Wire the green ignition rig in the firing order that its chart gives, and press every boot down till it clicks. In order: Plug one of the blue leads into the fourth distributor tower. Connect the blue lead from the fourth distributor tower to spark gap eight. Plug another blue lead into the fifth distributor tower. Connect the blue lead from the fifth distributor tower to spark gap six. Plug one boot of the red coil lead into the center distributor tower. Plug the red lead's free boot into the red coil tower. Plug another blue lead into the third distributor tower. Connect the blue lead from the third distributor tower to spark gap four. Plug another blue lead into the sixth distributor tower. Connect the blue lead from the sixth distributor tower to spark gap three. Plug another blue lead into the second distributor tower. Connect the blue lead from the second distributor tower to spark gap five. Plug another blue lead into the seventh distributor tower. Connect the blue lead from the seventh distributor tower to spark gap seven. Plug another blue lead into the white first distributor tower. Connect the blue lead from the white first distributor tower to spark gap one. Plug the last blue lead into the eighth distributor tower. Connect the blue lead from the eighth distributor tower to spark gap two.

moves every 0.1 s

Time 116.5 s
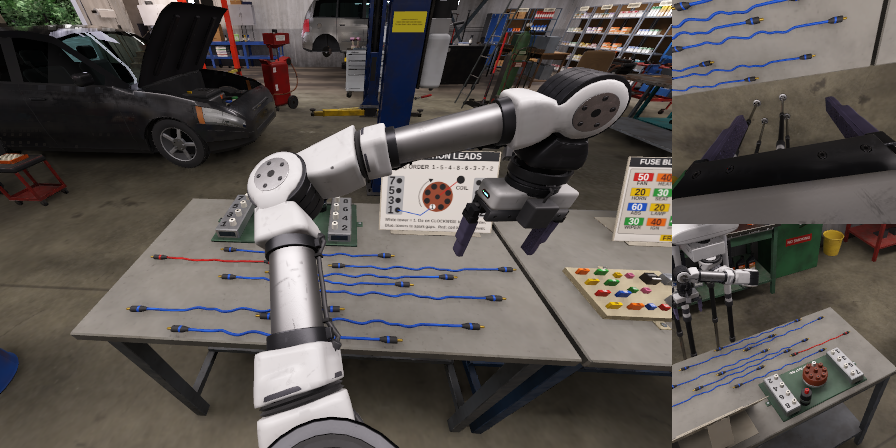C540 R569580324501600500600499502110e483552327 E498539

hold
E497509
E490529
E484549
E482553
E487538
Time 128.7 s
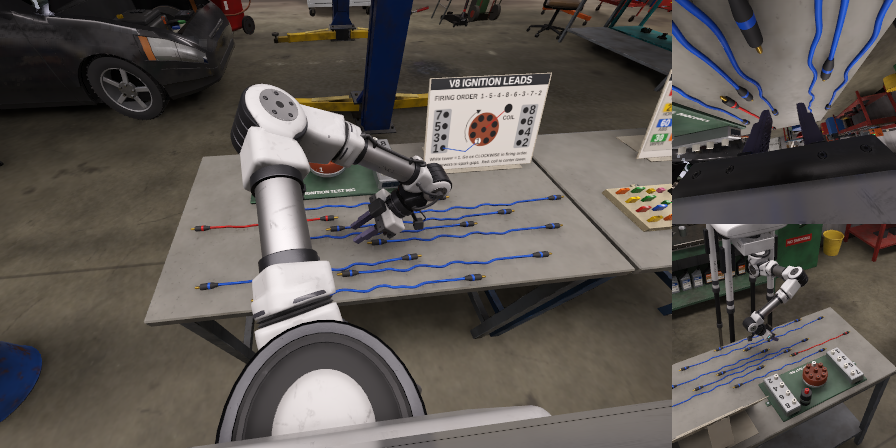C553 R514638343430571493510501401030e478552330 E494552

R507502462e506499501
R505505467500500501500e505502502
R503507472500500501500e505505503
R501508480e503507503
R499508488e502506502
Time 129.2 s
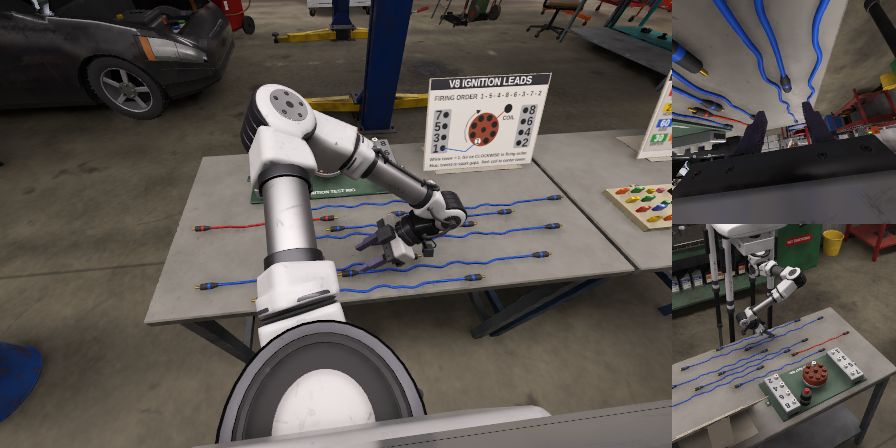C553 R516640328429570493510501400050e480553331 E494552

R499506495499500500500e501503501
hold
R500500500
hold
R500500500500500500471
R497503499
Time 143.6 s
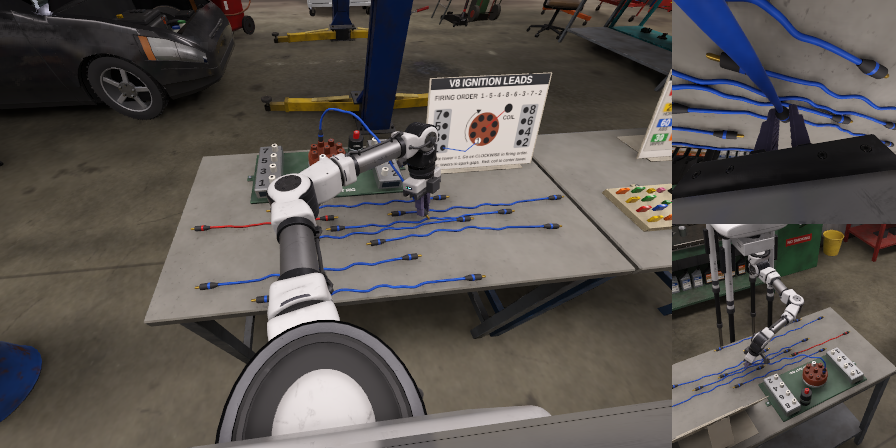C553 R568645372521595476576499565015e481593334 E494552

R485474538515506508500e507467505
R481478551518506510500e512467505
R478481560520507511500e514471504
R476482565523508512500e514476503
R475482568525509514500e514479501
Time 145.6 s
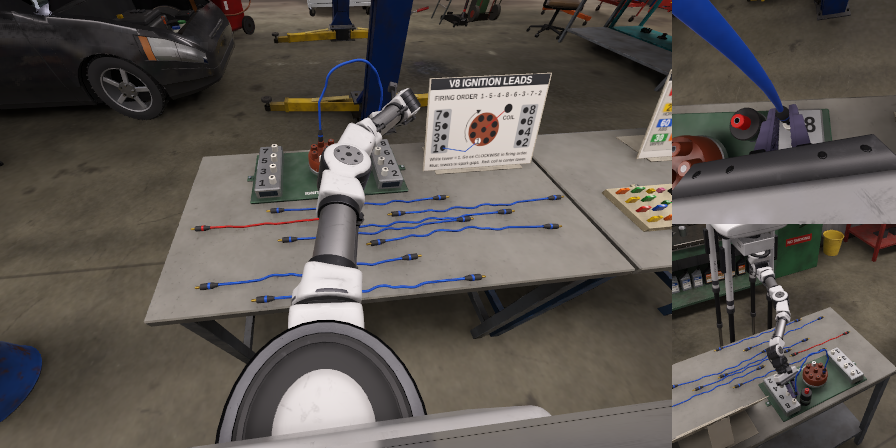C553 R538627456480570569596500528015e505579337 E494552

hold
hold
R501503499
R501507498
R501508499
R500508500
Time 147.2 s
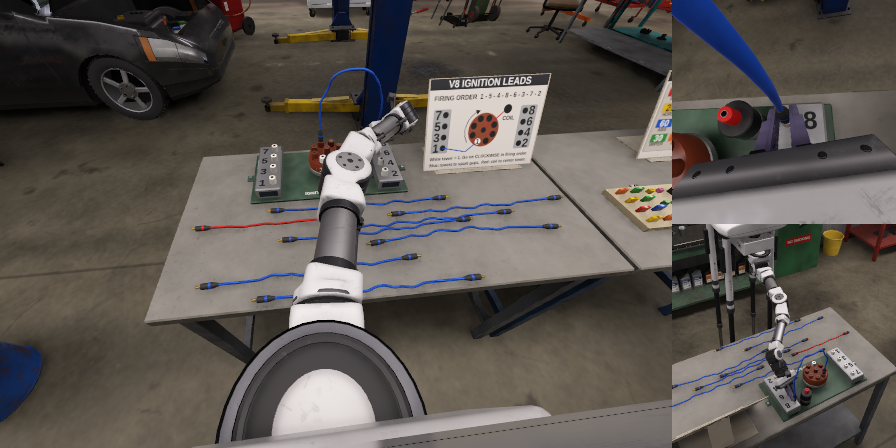C553 R538634456480569569596500528015e505583337 E494552

R500501500
R500499500
R500498500
hold
hold
R500498500500500500510
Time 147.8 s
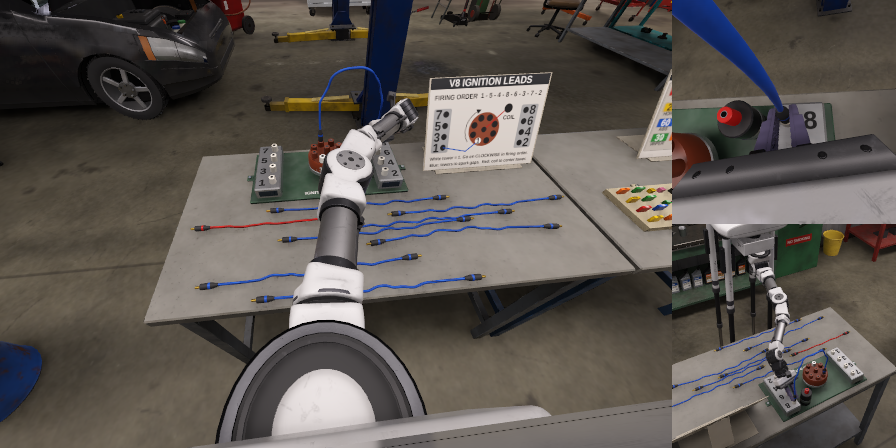C553 R538633455480571568596500528015e506582336 E494552

hold
hold
hold
hold
hold
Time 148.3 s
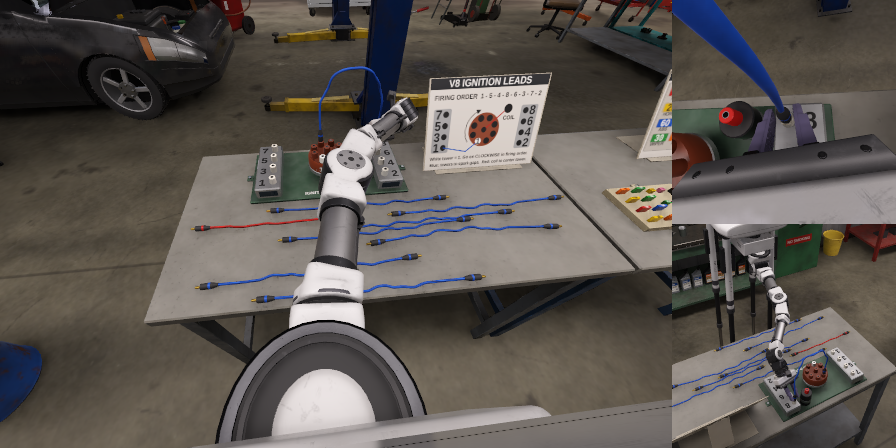C553 R538633455480570568596500528025e506582337 E494552

R501499498
R502496495
R501491489499501501500
R500487481497503502500
R497485471494506504500
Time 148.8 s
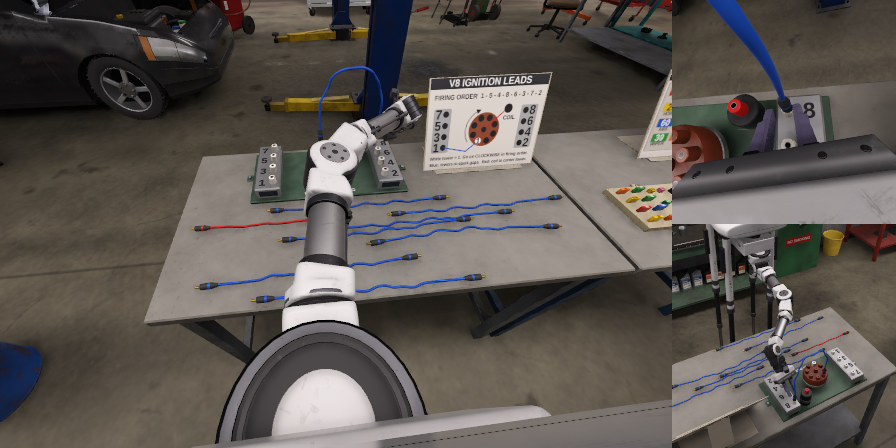C553 R538629449481572567597503525025e499578337 E494552

R491487461490509506500e457476495
R482492453487512508500e452475492
R475497447485514509500e449477488
R469502444484515510505e450480485
R464505445483516511500
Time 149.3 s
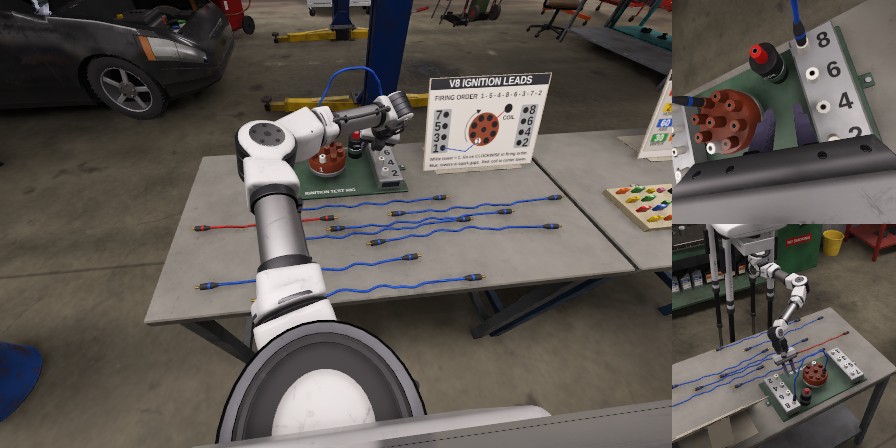C553 R528626426482582555598520502025e473566332 E494552

R461508450481517512500
R459510457480518513500
R459511463479519514500e477491487
R460510466479520514500e482489488
R460508463479520514500e483490488
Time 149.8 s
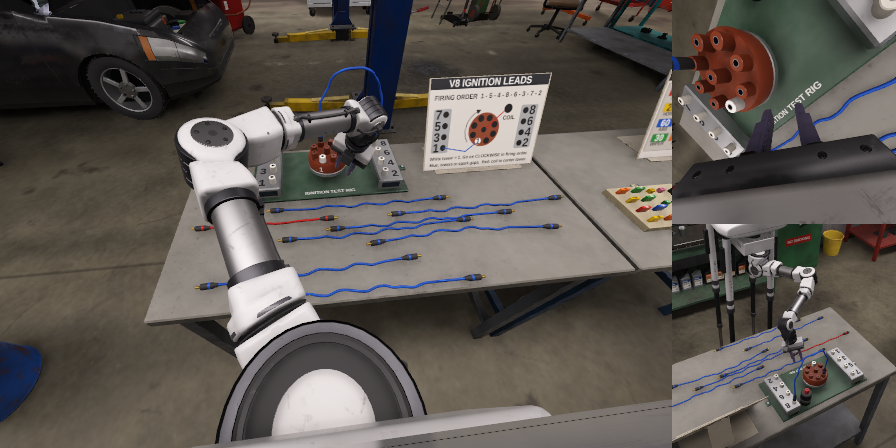C553 R505631401474592528582537456030e456560324 E494552

R460506457480519513500e480489485
R461505450481517512520e478488482
R462503444482516512500e476485478
R465502441484514510500e475484475
R467501439486512509500e473486472
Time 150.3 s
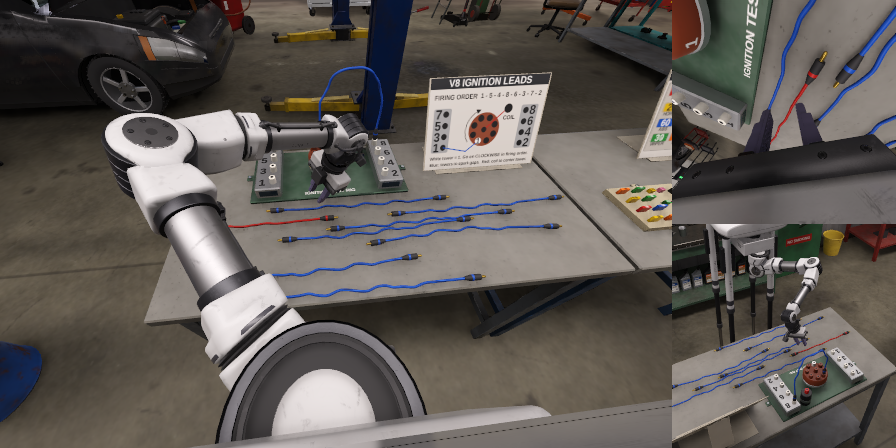C553 R485633374460591510556533424040e444553313 E494552

R468501438488511508500e469499470
R469500438488510508500e470500469
R470501438489510507500e475493467
R471502438489510507500e480487467
R472502438488510507500e484486468
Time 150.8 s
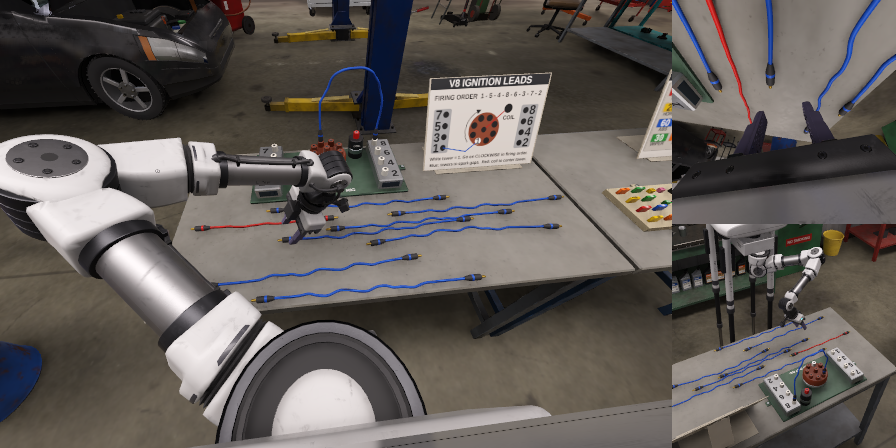C553 R468634341448586501536523409050e429549296 E494552

R473503441488510507500e483495469
R475504446489510507500e481507471
R478505451489510507500e485505475
R481506458489509507500
R483508466489509507500
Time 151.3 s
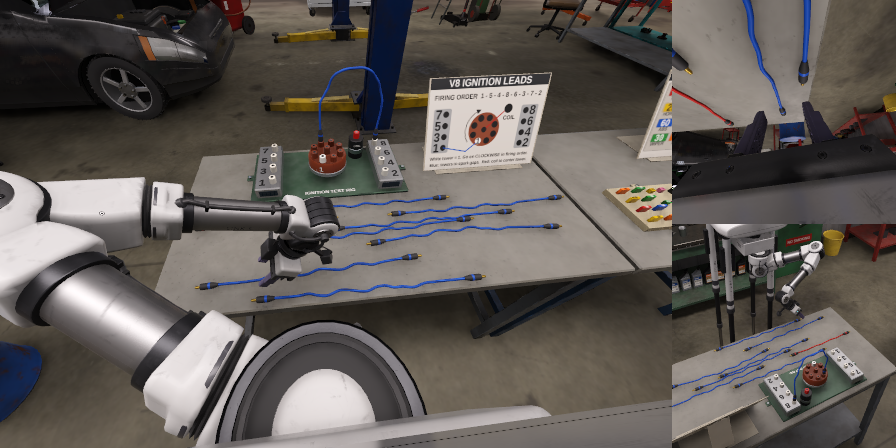C553 R457636316438579496518509402050e422548282 E494552

R487509476491508506500
R491509486494506505500
R495506493496504503500
hold
hold
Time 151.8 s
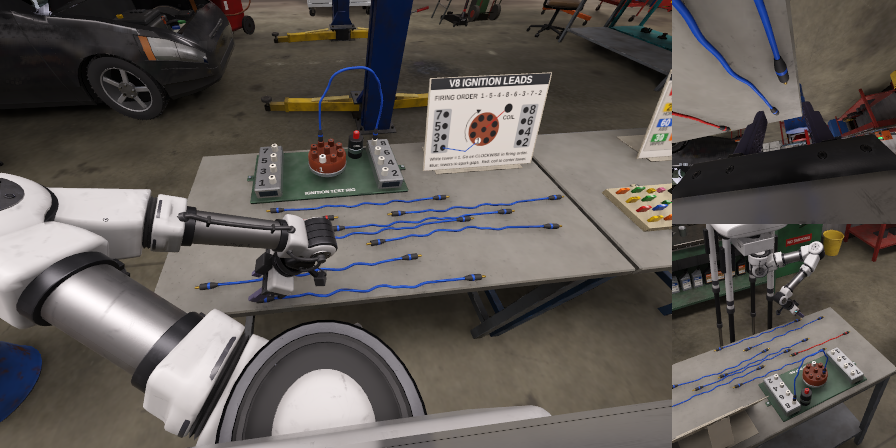C553 R453639309432573494508500400050e421549282 E494552

hold
R501507499500499501479
R503514497500499502500
R504521495500499503500
R504525495500498503500
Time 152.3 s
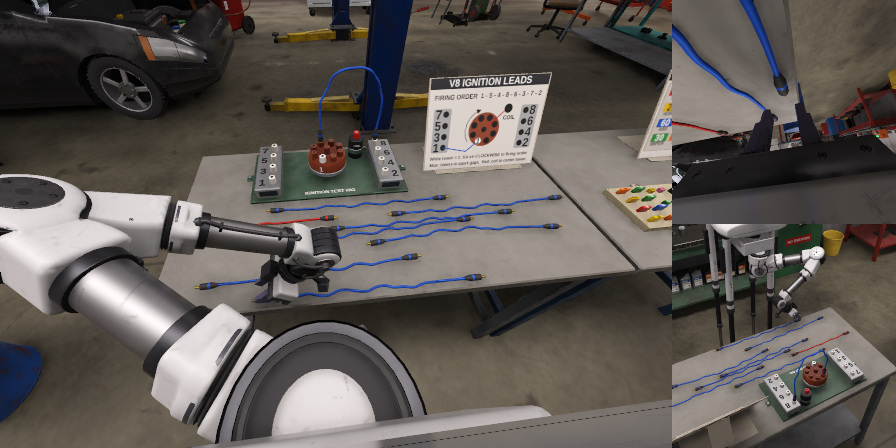C553 R454646308430571493510500400029e422554287 E494552

R502524497
R499519499
R498513499
R498509499
hold
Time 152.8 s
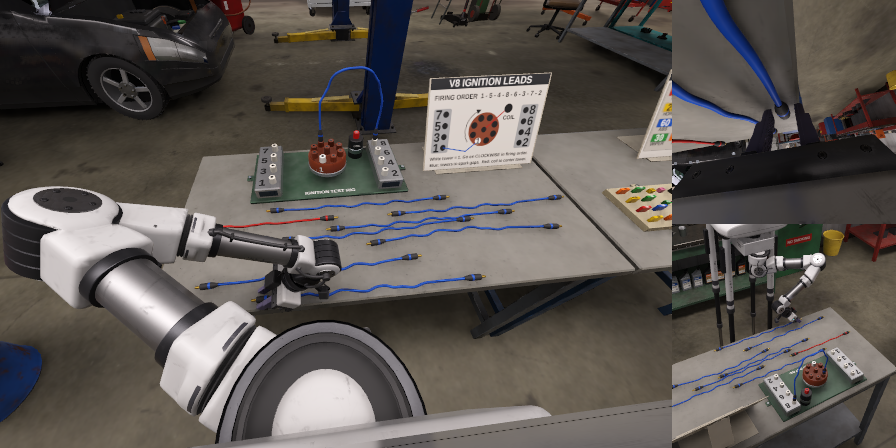C553 R453654307429570493511500401029e422562291 E494552

hold
R500500500
R500500500500500500471
hold
hold
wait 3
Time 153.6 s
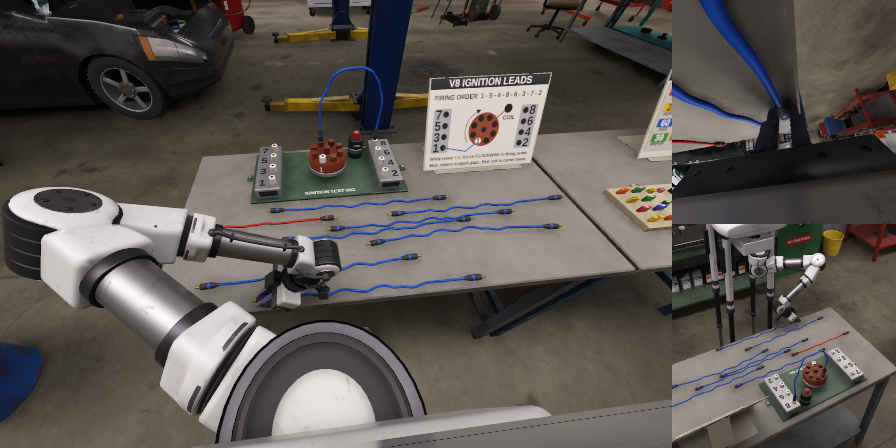C553 R453654307429570493511500401016e422562291 E494552

hold
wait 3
R500496500
R500490501
R501483506502498498500e500485492
R503479513505496496500e500480489
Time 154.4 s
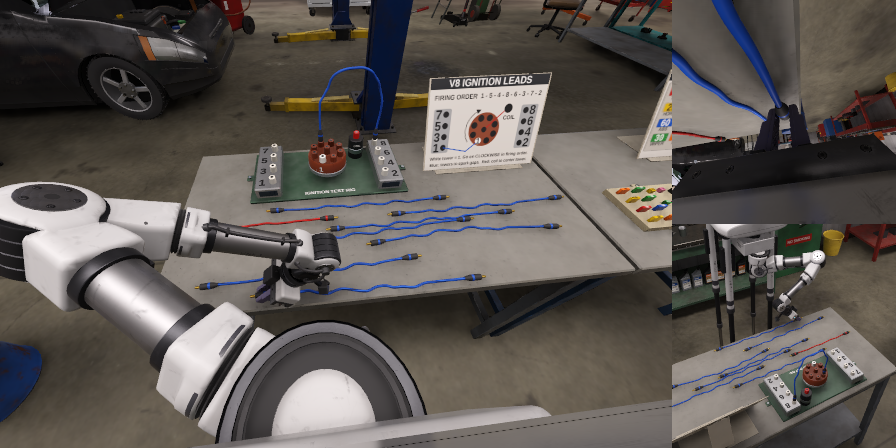C553 R454650308430571493512501401015e422559289 E494552

R506479526508493494500
R509482539510491493500
R511486551510491492500
R513489559511491491500
R516491563512490491500e507507517
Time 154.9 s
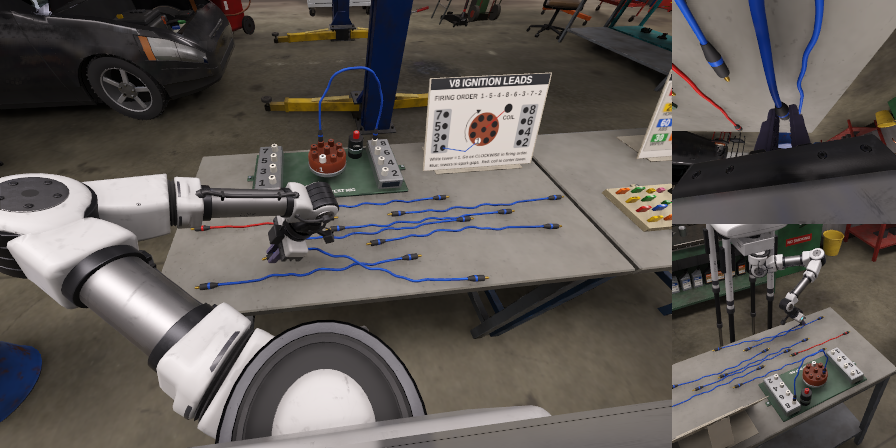C553 R460641333443582496530516406015e423556289 E494552

R517492564512490491500e510508521
R518492565513489490500e511510522
R518491565514488489500e510512520
R519489564516487488500e510511518
R520488561518486487500e509513516
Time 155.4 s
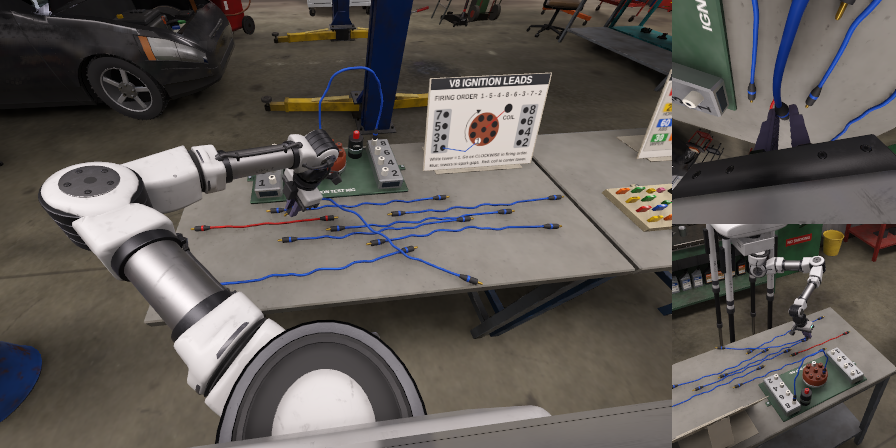C553 R470635367461592507555530422015e429561301 E494552

R521486556519484486500e507514513
R521484551520483485500e505511509
R521483545521483484500e502511505
R521481541521482484500e501509503
R521480539520482483500e502509504
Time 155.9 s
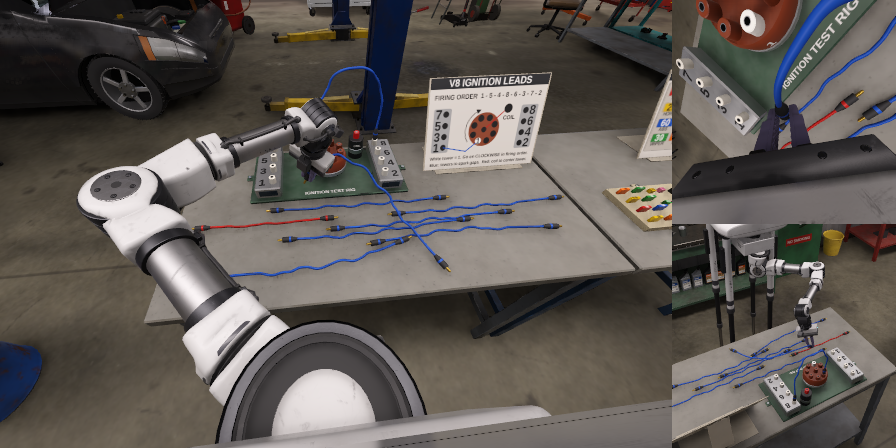C553 R481626392481593532584532456015e432567306 E494552

R522478540520483484500
R522478545520483484500
R522479549520483485500
R521482552518484486500e518510519
R520486553517486487500e521509520
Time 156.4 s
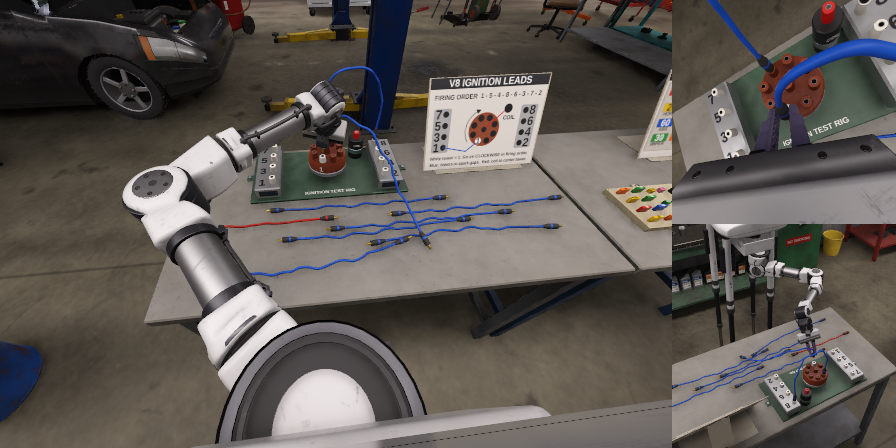C553 R493615418492581558599515492015e438573313 E494552

R516493550515488489500e521513519
R511500544513489490500e520517517
R507505537511491492500e517515514
R504510529508494495500e513513511
R501510519505497497500
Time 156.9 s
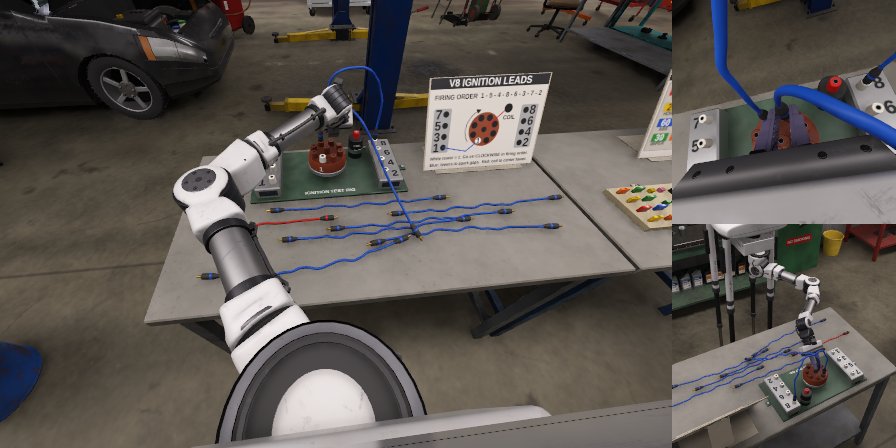C553 R498616438493570571600500510015e448579321 E494552

R500509510
R499504504
hold
R500500500
hold
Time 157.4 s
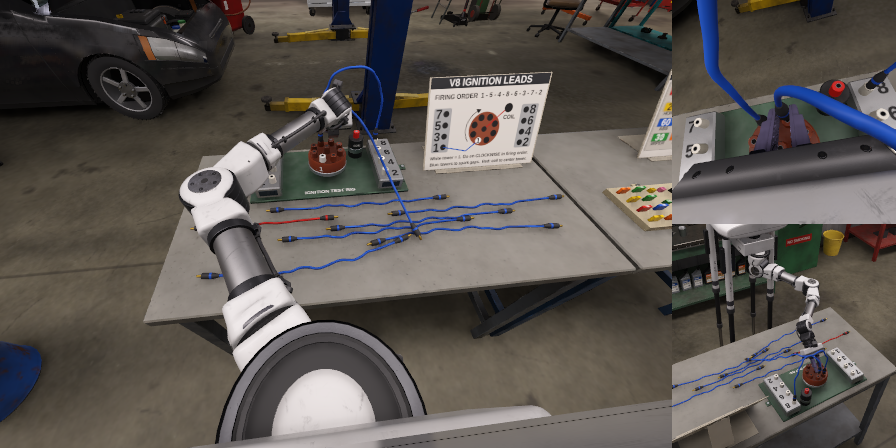C553 R497618439493569572599499510015e450581322 E494552

hold
R500504500500499500500
R500508500
R500510500
R500509499
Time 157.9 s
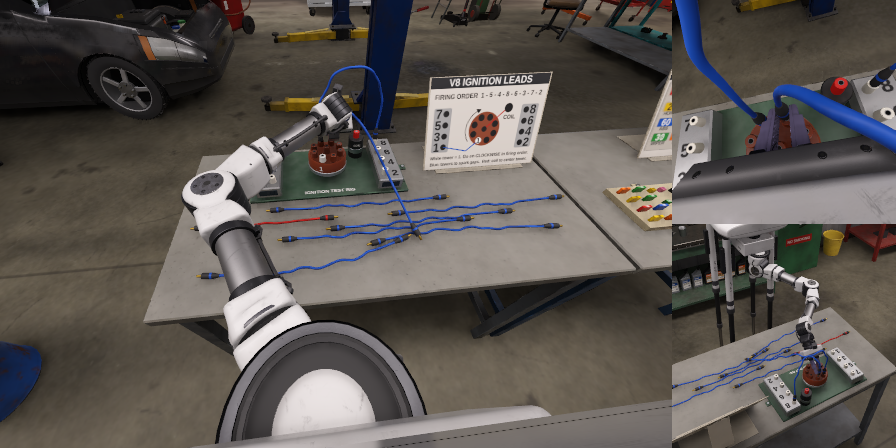C553 R497621439493569572599499511015e450583322 E494552

R500509499
R500509500
R500511500
R500514500
R500514500
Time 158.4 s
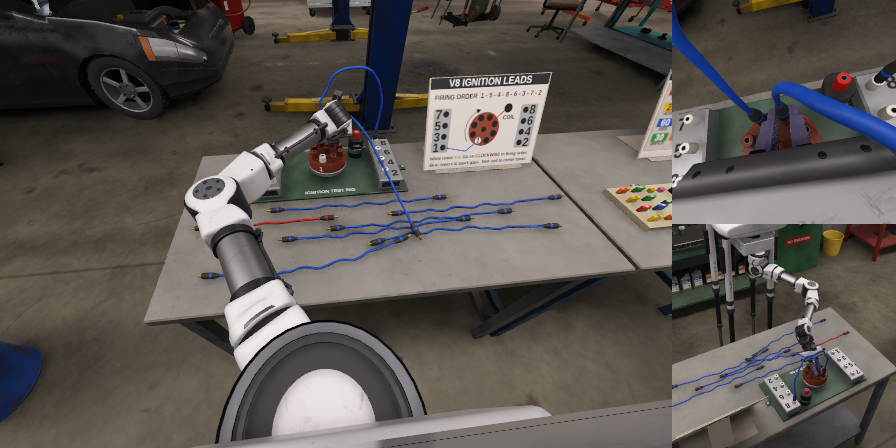C553 R497624440492568573599499511015e450586323 E494552

R500515500499500499500
R500515500e501501501
Re502499502
R500508500
R500505500
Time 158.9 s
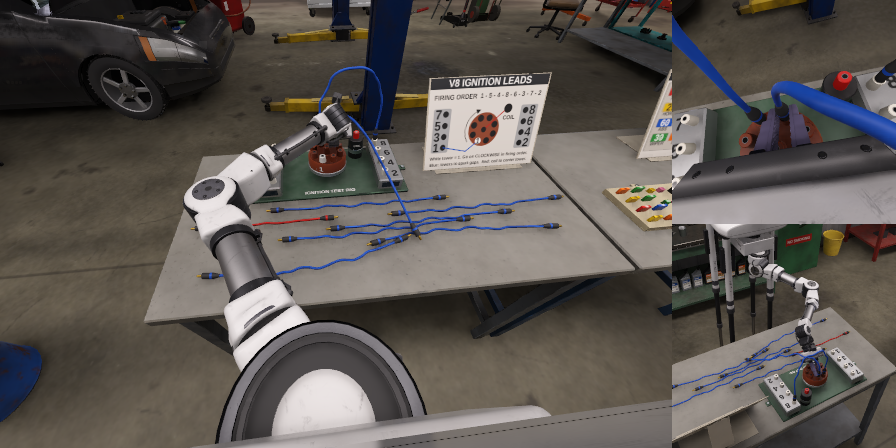C553 R497625440493567574599499511015e449586322 E494552

R500502500
R500499500
hold
hold
R500498500500500500510
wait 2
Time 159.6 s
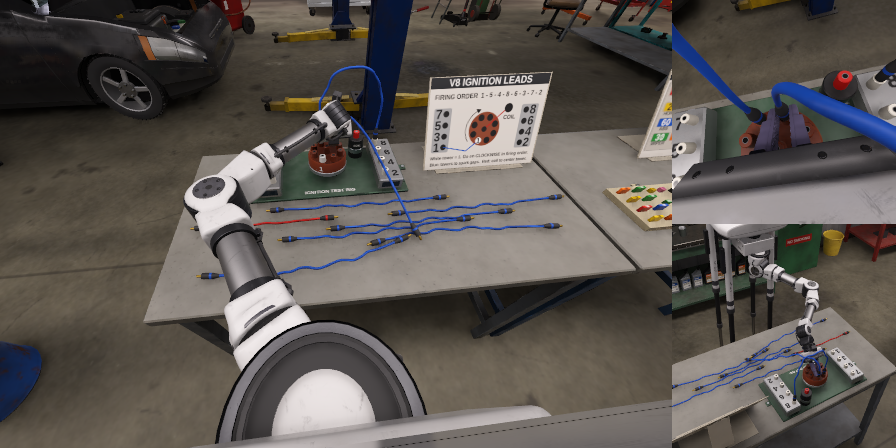C553 R497625439493569572599499511015e450585322 E494552

hold
hold
hold
R501500498
R501496494
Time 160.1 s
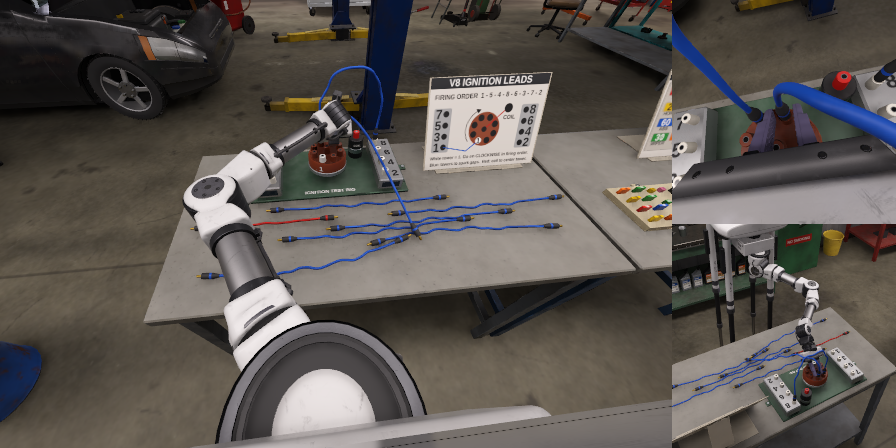C553 R497625439493569572599499511025e450585322 E494552

R503490487499499500500
R506486480496498499500
R513487471491497497500
R522492464487496496500e501486501
R532501457484495495505e506488505
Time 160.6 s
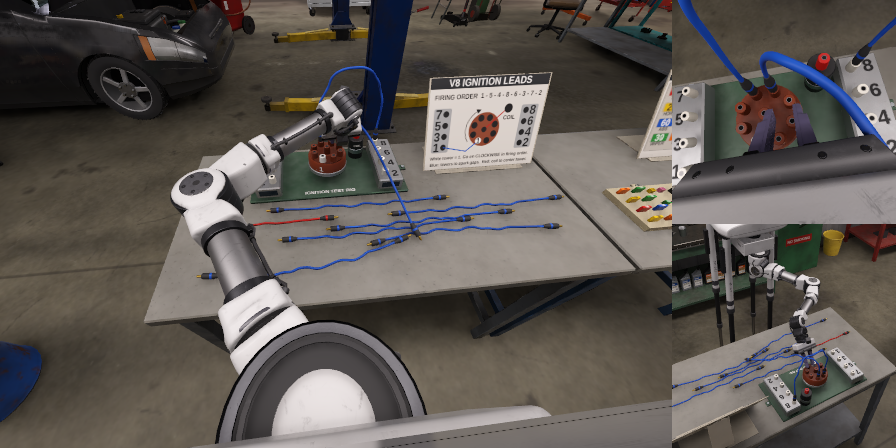C553 R503619427493577564599496515025e447581321 E494552

R540508453482494494500e512494509
R545514449479493493500
R548518447477493493500
R549519446475492492500e525511514
R549519445473491491500e527512514
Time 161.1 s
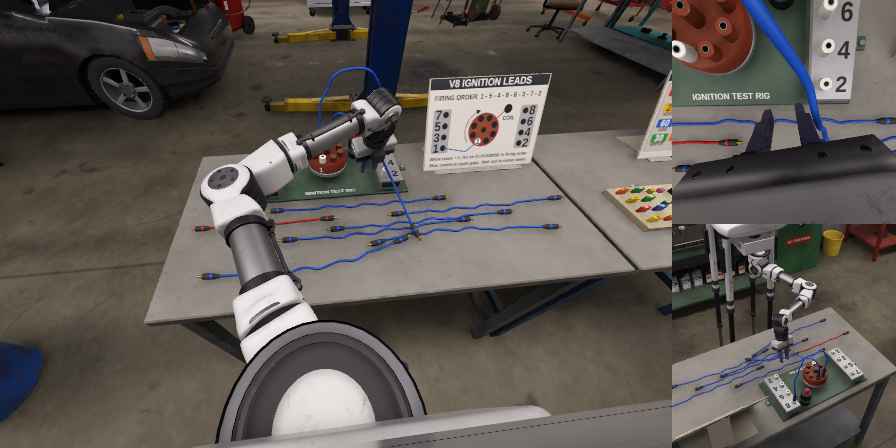C553 R529628397499597526594493532030e456583326 E494552

R549516444473491491520e526515512
R548513444474492492500e525518510
R546510447477493492500e523519508
R543509451479493493500e521519506
R537512458482494494500e518520504
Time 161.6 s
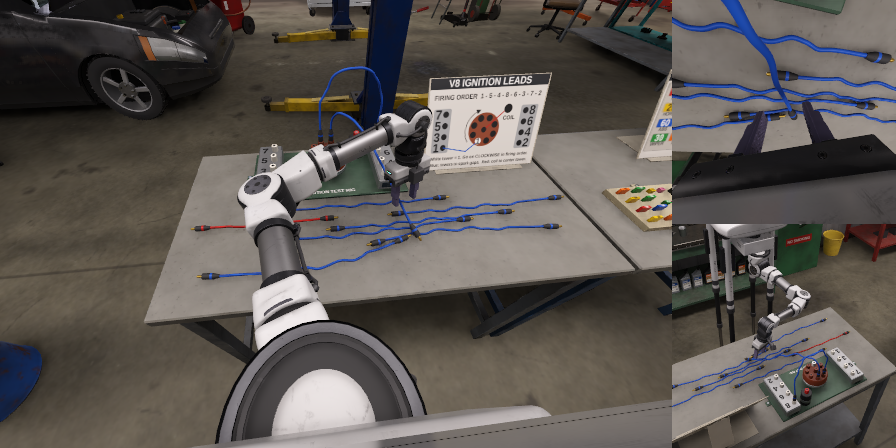C553 R552634369511598485588497547050e468591331 E494552

R530515468485495495500e515520502
R520516479488496496500
R511513488492498497500
R505509495496499498500
R502504498
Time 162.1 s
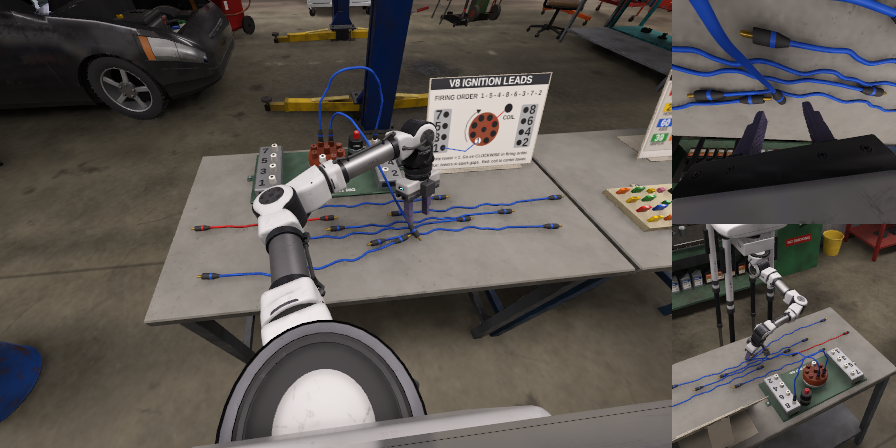C553 R560640361518594471585500552050e473599331 E494552

hold
hold
hold
hold
R501506496501497500469
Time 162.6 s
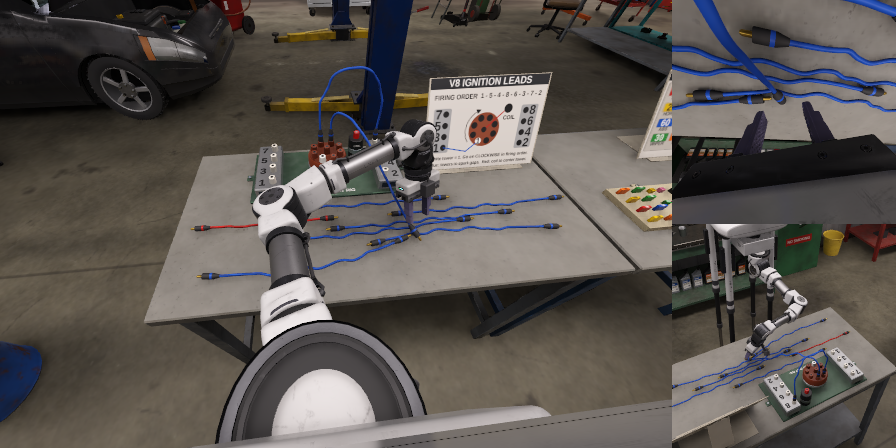C553 R560640360518594471585500552050e473599331 E494552

R502512492501494501500
R503518489501493501500
R503521488502493501500
R502521493501495501500
R500518498e497506497
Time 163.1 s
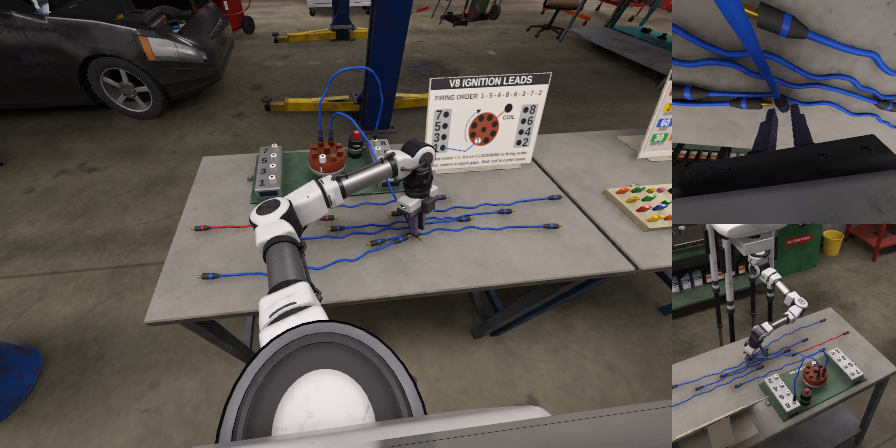C553 R561650356519595475579500561019e470605328 E494552

R499513501500499500500
R498509501
R499505501
hold
R499504500500500500481
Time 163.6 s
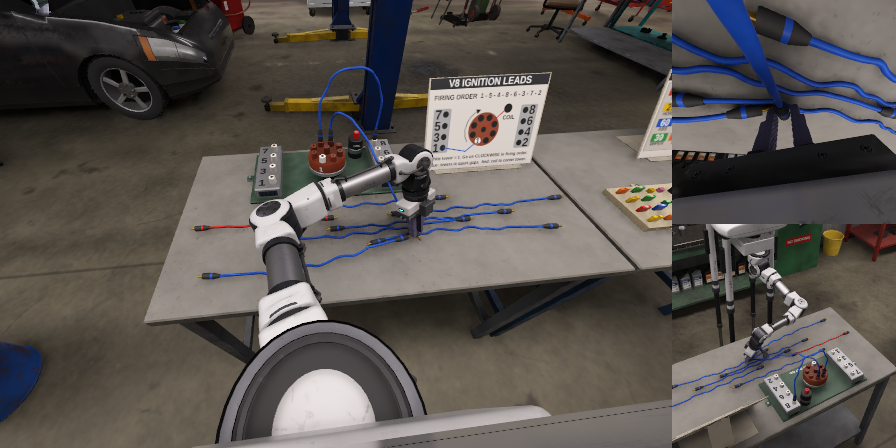C553 R561653356520595476579500562019e470606328 E494552

hold
hold
hold
hold
hold
hold
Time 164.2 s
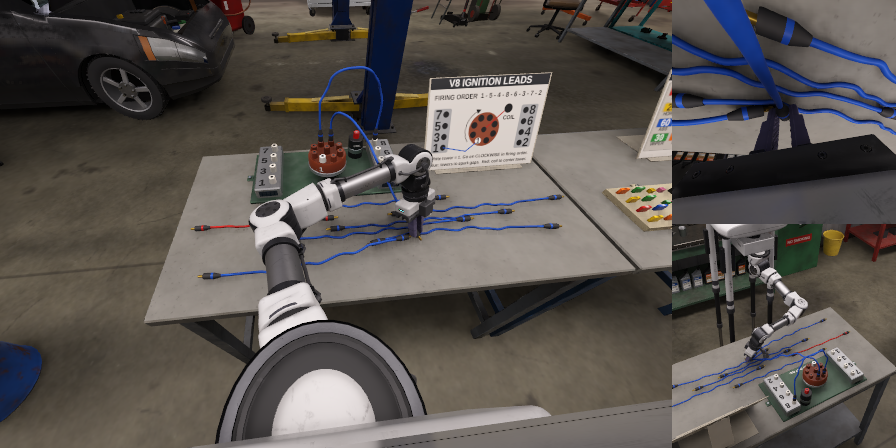C553 R561653356520595476578499562015e470607328 E494552

R499497500
R499491501
R499482505503500502500
R498475511506500503500
R495473523509501506500
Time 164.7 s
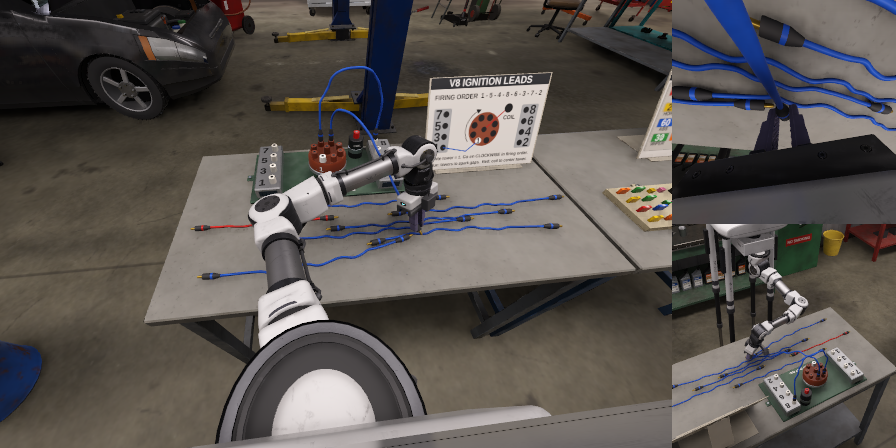C553 R561646359517596480578499562015e470602329 E494552

R492476536512502509500e511467511
R490481550516502511500e515465511
R487483561519502513500e517467509
R485483566521502514500e520468508
R484482569523502515500e522469507
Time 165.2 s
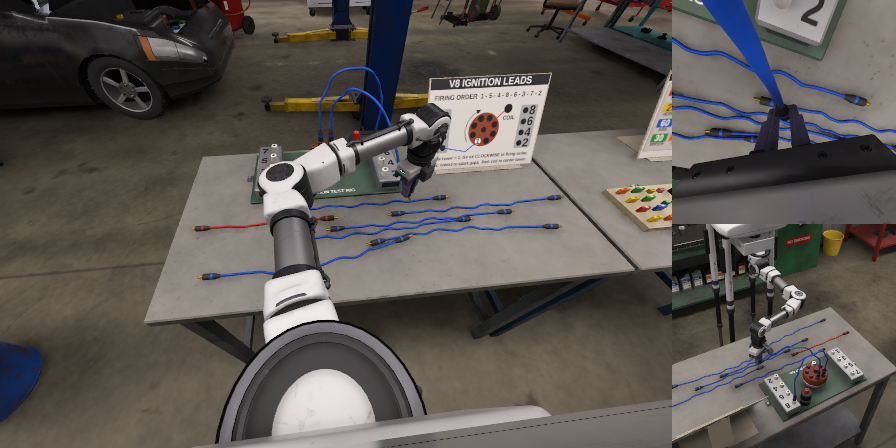C553 R555636386497600509581498559015e479586334 E494552

R484479569524502516500e523472505
R484477568524503516500e524475504
R484477566522503515500e523482502
R484478562520502513500e523487502
R485487555518502512500e521495501
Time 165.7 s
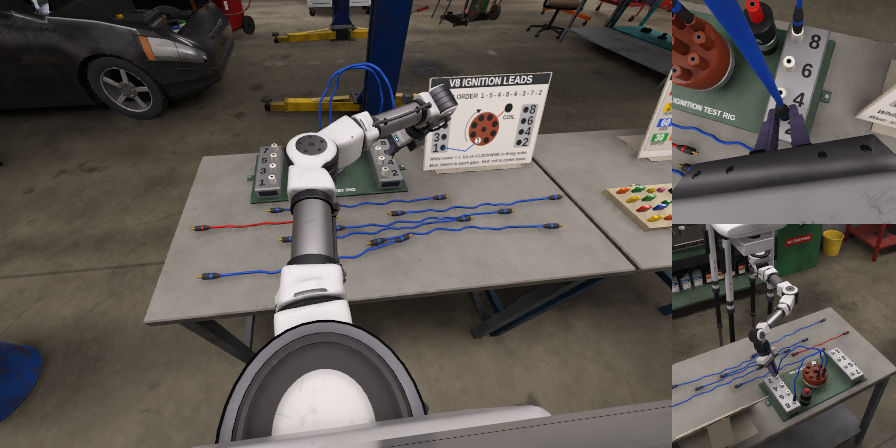C553 R546624421473584546584497554015e492574337 E494552

R486494548516502510500e518500501
R487504538512502508500
R488509529509501505500
R492511519505501503500
R495510510
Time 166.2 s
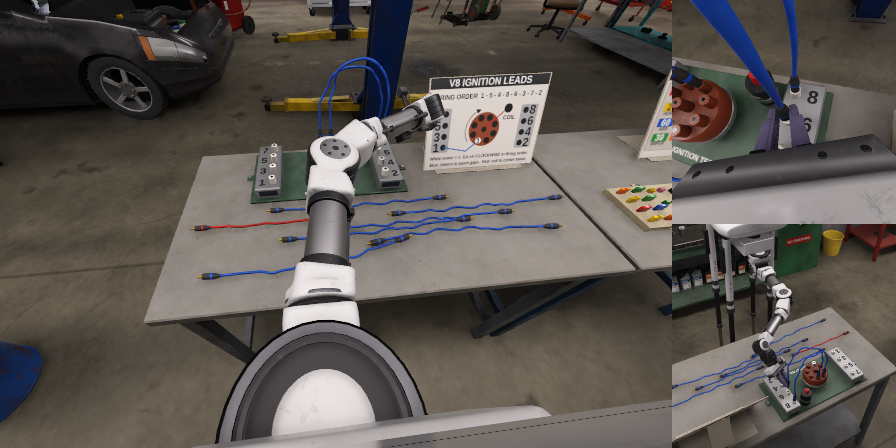C553 R540624440464570562586498552015e500576337 E494552

R498506504
hold
R500501500
hold
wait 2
R500505499501500500500
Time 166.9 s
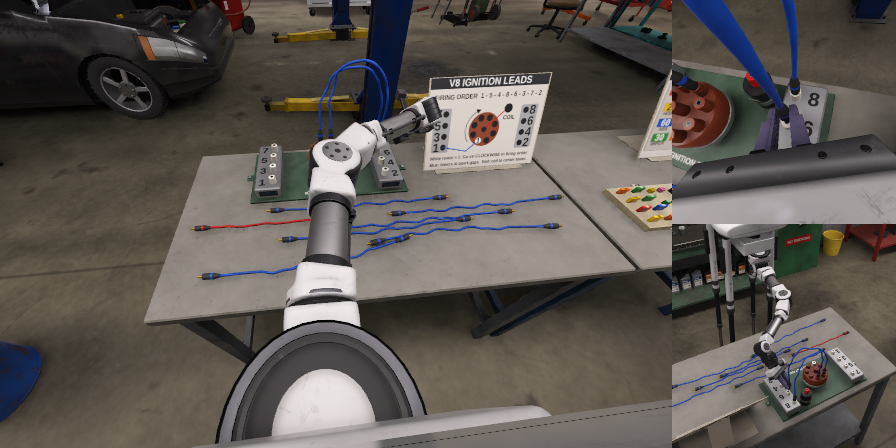C553 R540626441464569562586498551015e500577337 E494552

R500509498
R500510499501500501500
R499509500
R500509500
R500510500
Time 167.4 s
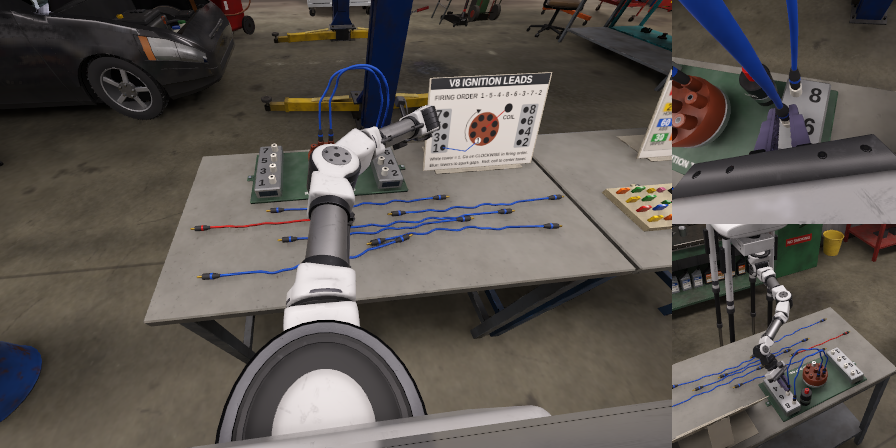C553 R540630440463568563586498551015e500580337 E494552

R500512501
R500514501
R500514501
R500516501e502505500
R500515501e502502500
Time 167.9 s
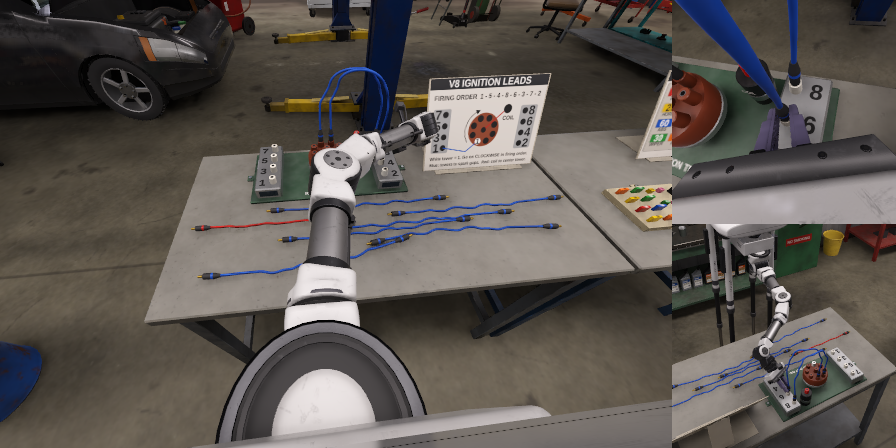C553 R540633441463567564586498551015e501582337 E494552

hold
R500509501
R500505501
R500502501
R500500501
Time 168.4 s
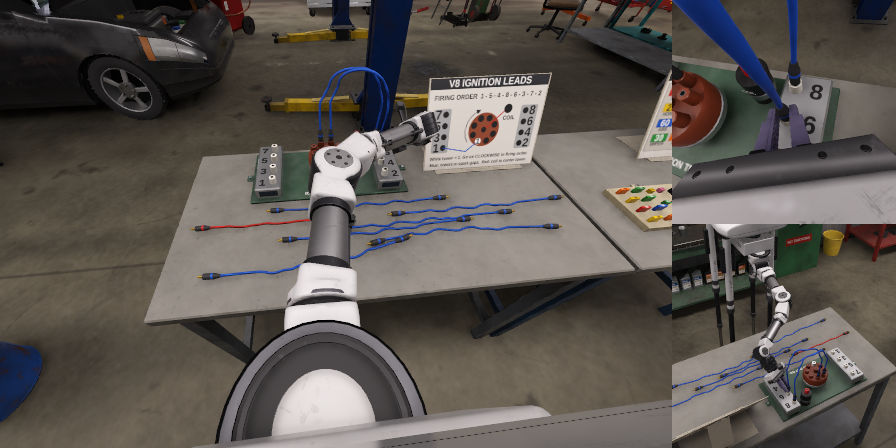C553 R540633440463568564586498551015e500581337 E494552

R500499501
hold
hold
R500499500500500500510
hold
hold
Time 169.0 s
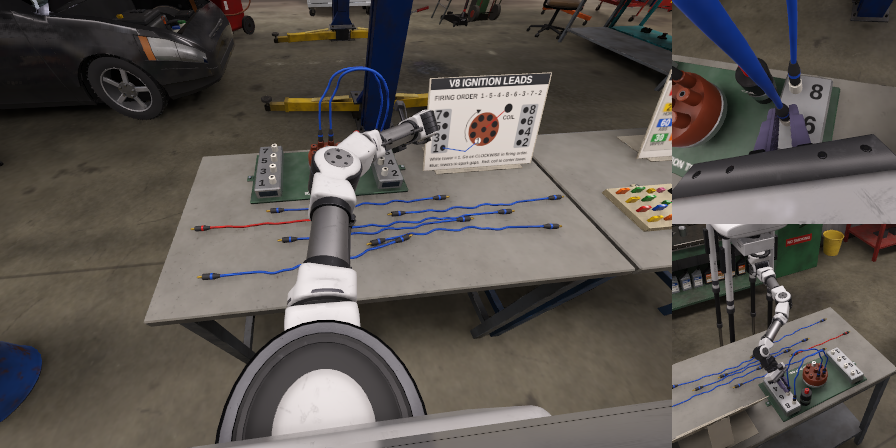C553 R540633440463568563586499551022e501581337 E494552

hold
R501498499
R503495496
R504491489499498497500
R504486481497496494500
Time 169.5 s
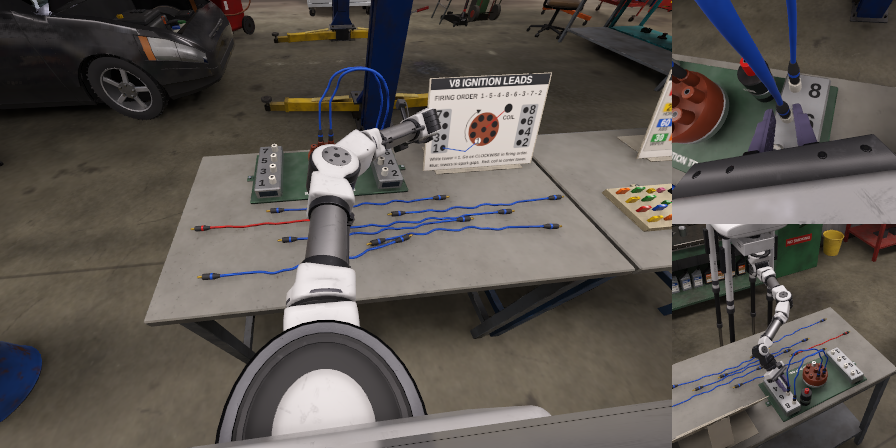C553 R541631438464569562585497552025e499580337 E494552

R498485472495494489500
R490489464492491484500e461491497
R479497459489488479505e449496493
R471503456487486476500e441506488
R466508456487485475500e438516483
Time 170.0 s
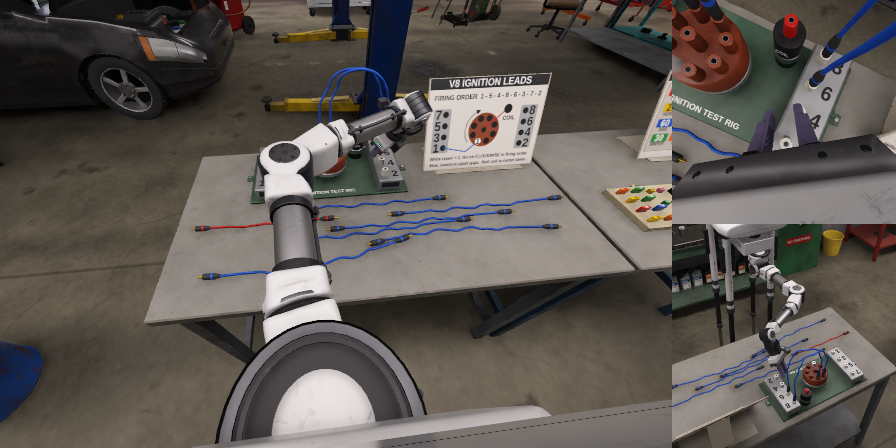C553 R533627419479587545571482568030e476578334 E494552

R464511458486485474500e439522477
R464512461486485474500e443528473
R465511464486485474500e448531469
R466511465486485474500e453535465
R465509466486485474500e457536461
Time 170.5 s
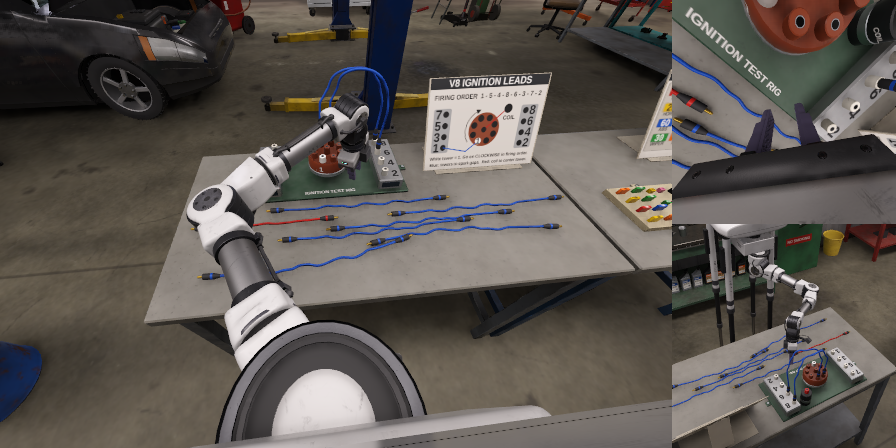C553 R516633400510597523542475587030e447592319 E494552

R464508466486485474520e461537457
R463506465487485474500e466538454
R464505465487486475500e472538452
R465505465488487476500e478537451
R470507468489488479500
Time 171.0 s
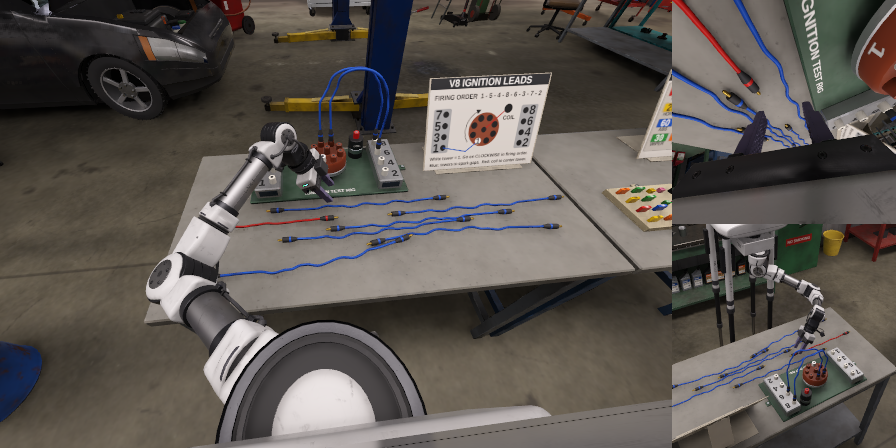C553 R496636380552585509504487599050e430612295 E494552

R477511474490490481500
R487513482492493485500
R495512490495495491500
R499508496497497496500
R500504499499499498500
